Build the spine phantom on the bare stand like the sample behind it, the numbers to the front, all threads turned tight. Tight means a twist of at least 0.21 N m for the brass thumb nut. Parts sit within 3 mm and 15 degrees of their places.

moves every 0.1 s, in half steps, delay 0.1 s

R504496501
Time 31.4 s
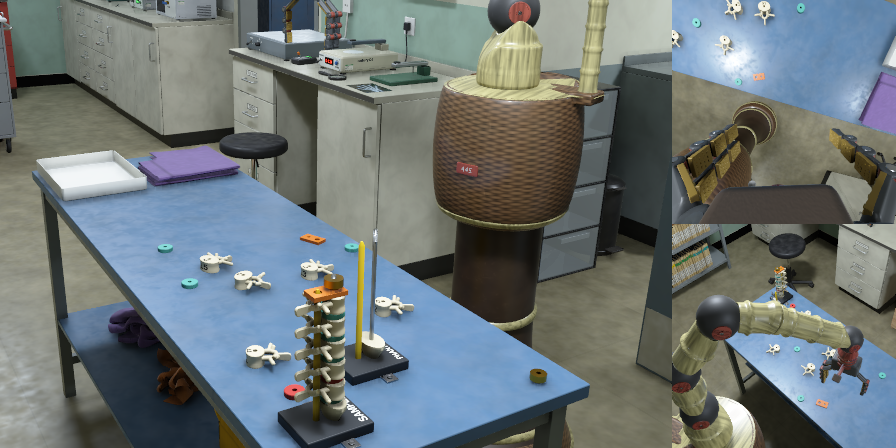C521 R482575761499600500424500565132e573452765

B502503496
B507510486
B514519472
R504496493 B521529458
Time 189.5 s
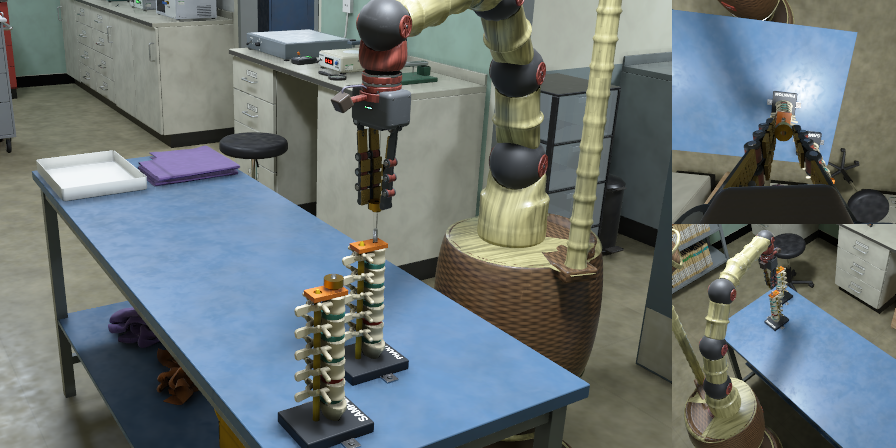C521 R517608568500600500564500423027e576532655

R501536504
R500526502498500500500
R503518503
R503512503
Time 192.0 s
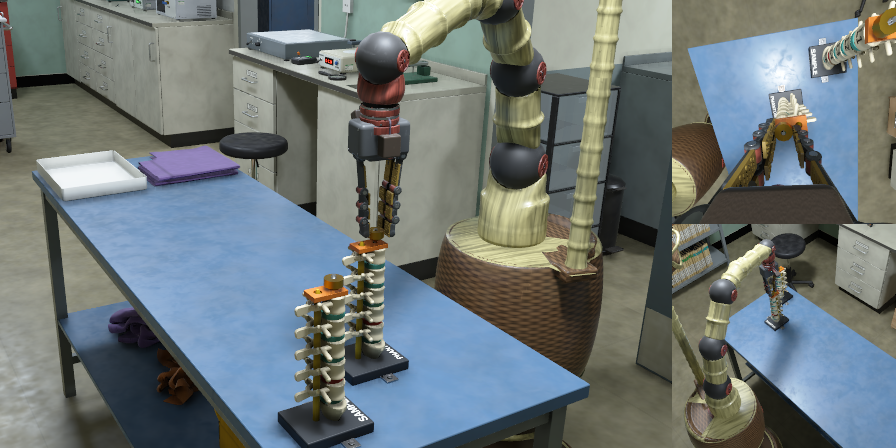C521 R517621568500600500405500468027e575534653

R499500504499620502500
R499500504499622502500
R499500504500622502500
R499500504500620502500
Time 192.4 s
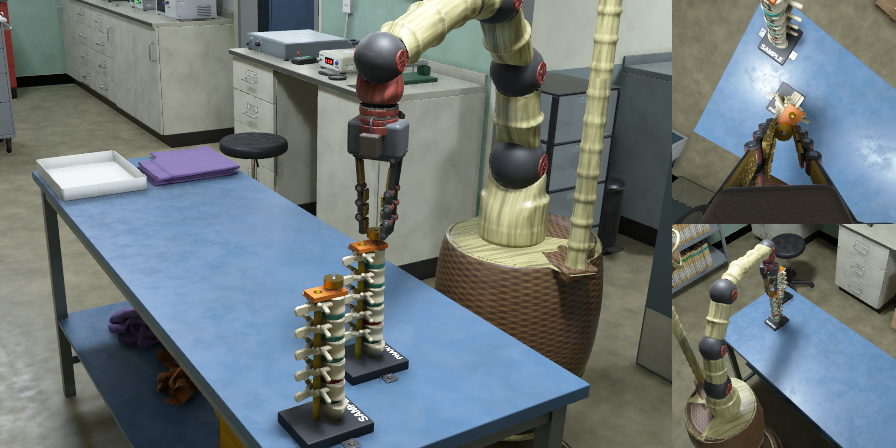C521 R517621568500600500412500548027e575533654

R501500504500620502500
R501500504500620502500
R501500504502622501500
R501500504502622501500
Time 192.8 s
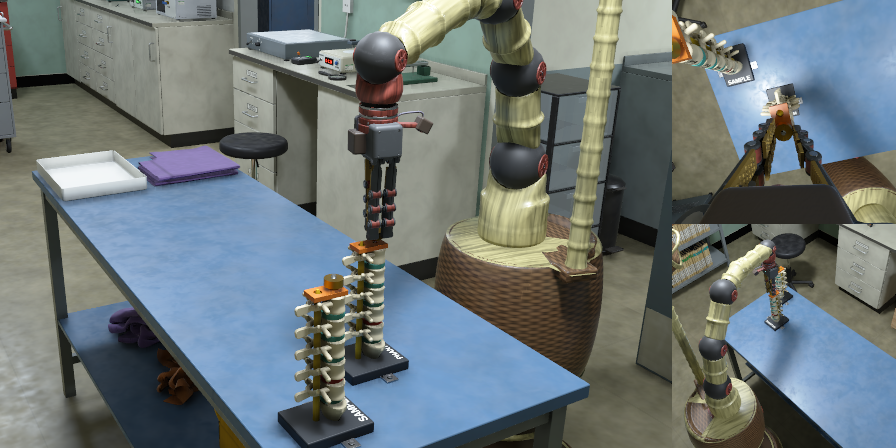C521 R517621568501600499476501597027e575533654

R501500504502620501500
R503498503500620502500
R503498503502620501500
R503498503502620501500
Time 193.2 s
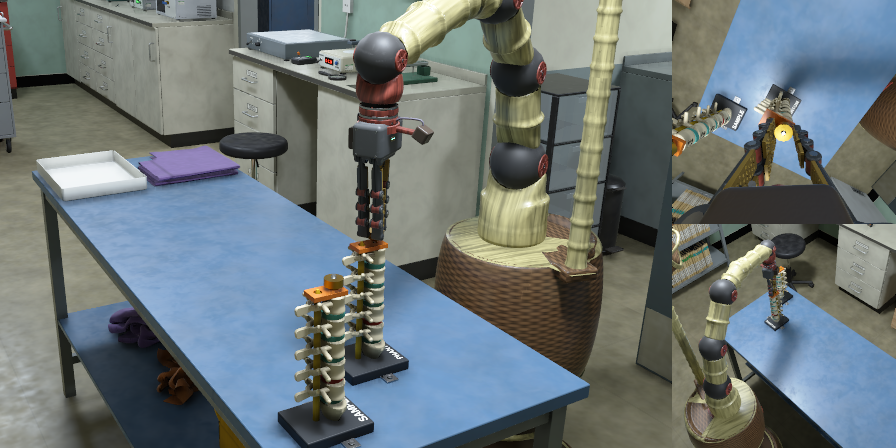C521 R517621568501600499555500584027e575533654

R502498501502620501500
R502498501500620502500
R502498501500620502500
R502498501500612502500
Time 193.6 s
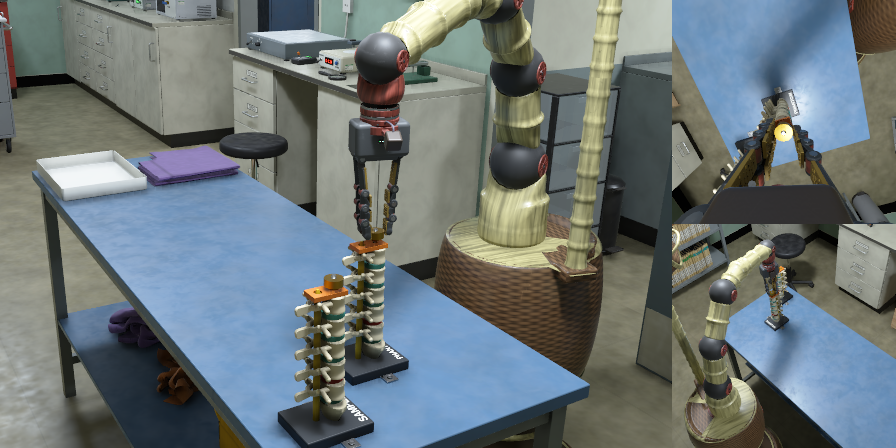C521 R517621568500600500599500516027e576533654

R500498502500574502500
R500498502500532502500
hold
hold
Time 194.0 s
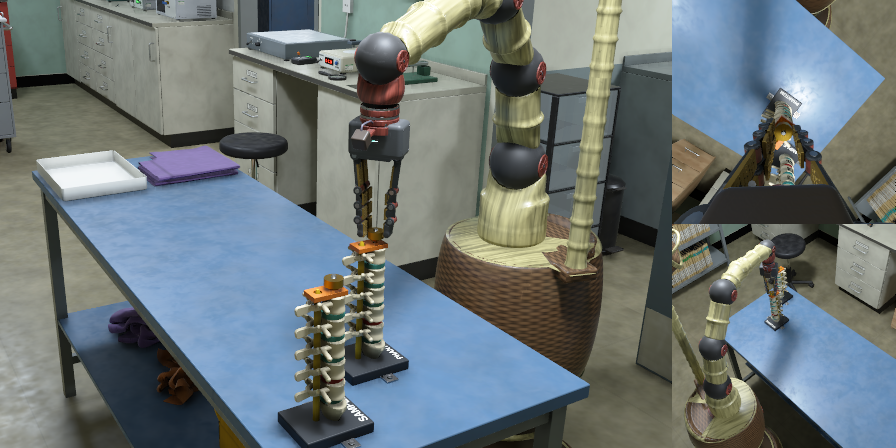C521 R517621568501600500593499463027e576533654

R500500502500500500511
hold
hold
hold
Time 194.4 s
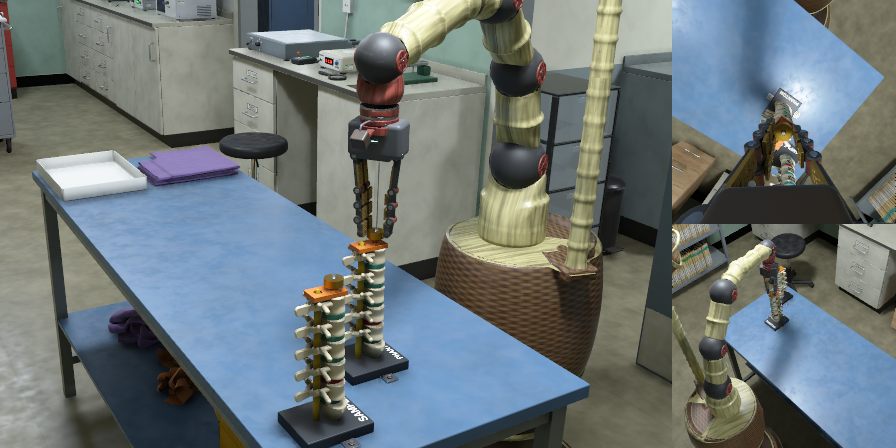C521 R517621568501600500593499463027e575533654

hold
hold
R503492505499492502500
R503494503498452500500
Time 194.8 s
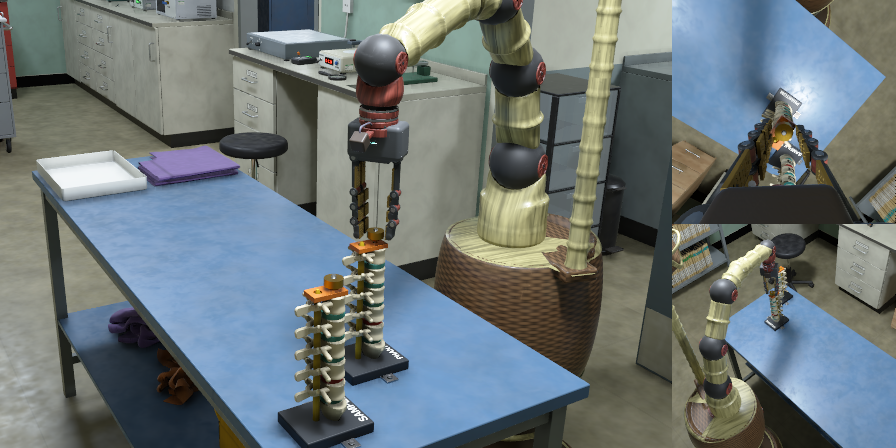C521 R517622568501600500593499463038e575533654

R502494501500410500500
R500496502500386500500
R499496502500380500500
R499494504500378498500
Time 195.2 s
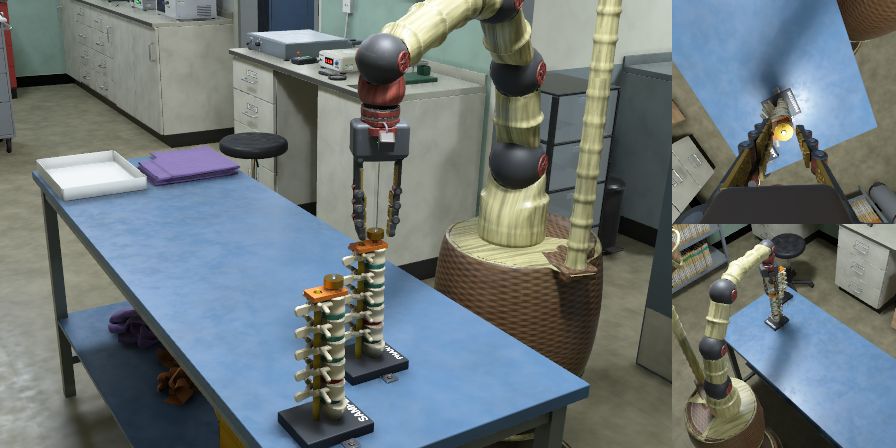C521 R517622568500600500597500523038e576533654

R500494502500380498500
R500496502500380498500
R502496501500380500500
R501496504500378500500
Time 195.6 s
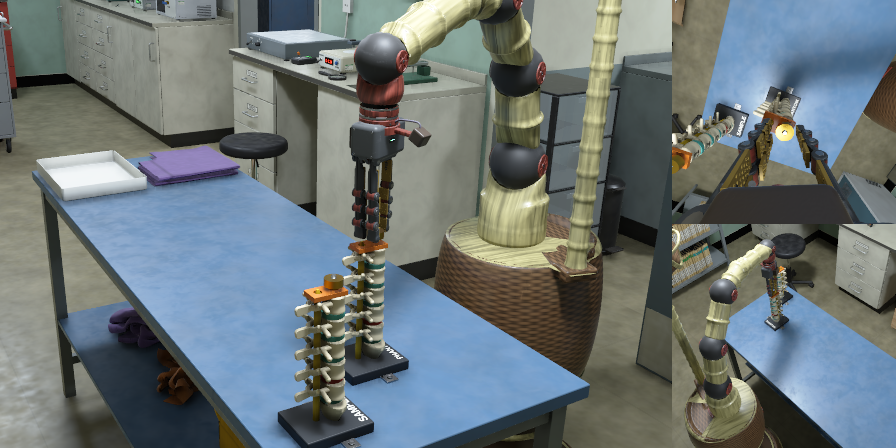C521 R517621568500600500549500587038e575533654

R503496503500380498500
R501496504500380498500
R500496502500380498500
R501496504500378500500
